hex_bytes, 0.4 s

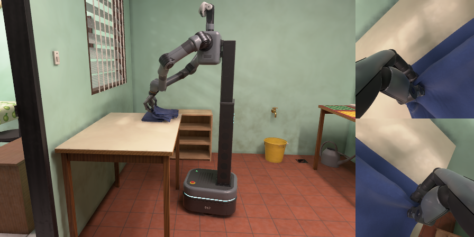R -221 437 2304, 31 95 -2, -95 31 3, 4, tips 14 29 123, 24 49 125, 6 49 126, -13 48 121. L -226 434 2115, 31 95 -2, 95 -31 -4, 4, tips 21 -32 124, 24 -54 126, 6 -51 126, -13 -48 121. Base. Camera 520, 0 23 97, 100 0 0

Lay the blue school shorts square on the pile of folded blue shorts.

80489B8138258127F7FFF8008008008008008008008008008008008007FD7658107DE807801FFF800800800800800800800800800800800800800800800
